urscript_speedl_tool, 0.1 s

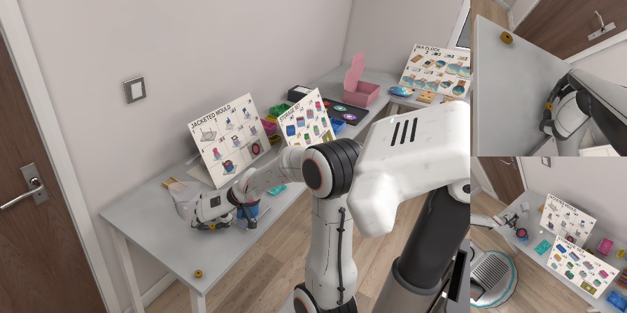R -77 873 831, -4 94 34, -99 0 -10, 8, tips 25 45 154, 26 85 156, 9 64 89, -14 60 80, -31 59 73. Base. Camera 879, 0 56 83, 100 -1 0

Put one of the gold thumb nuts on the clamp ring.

speedl(in_tool([-0.060, -0.019, -0.130, 0.03, 0.00, 0.08]), a=5)
rq_move(255)
set_thumb([-0.003, -0.012, 0.004])
set_index([-0.004, 0.014, 0.003])
set_middle([0.000, 0.002, 0.011])
set_ring([0.000, 0.000, 0.000])
set_little([0.000, 0.000, 0.000])
set_base([0.000, 0.000, 0.00])
